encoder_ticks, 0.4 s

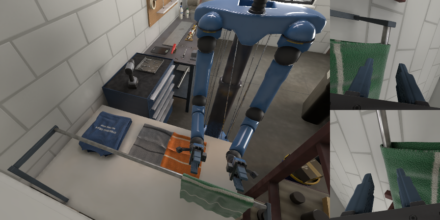R joints -11 24 70 8 30 -103, 757 -103 1245, 83 9 56, 56 0 -83, 41. L joints -16 27 62 23 41 -117, 754 84 1228, 81 4 59, -59 -1 81, 41. Torso joints 787. Base. Camera 1064 -110 1902, -63 -25 -74, -35 94 -2
1923,2324,2844,2137,2389,878,41,1871,2352,2751,2306,2516,717,41,787,0,0,2048

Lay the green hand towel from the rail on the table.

1924,2324,2844,2136,2389,881,41,1870,2352,2750,2306,2517,715,41,787,0,1,2049
